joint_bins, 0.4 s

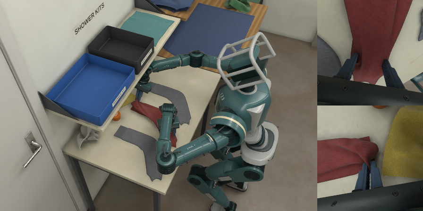R joints 84 4 -79 52 -94 76 -42, 603 44 819, 13 31 -94, 99 -4 13, 5. L joints 86 56 -88 129 -92 90 -164, 345 197 799, -1 0 -100, -83 -55 1, 54. Torso joints 245. Base. Camera -55 1169 2255, 28 -59 -76, -91 -41 -1

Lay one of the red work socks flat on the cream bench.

127 133 128 135 128 127 129 13 128 128 128 128 128 128 128 126 128 128 128 128
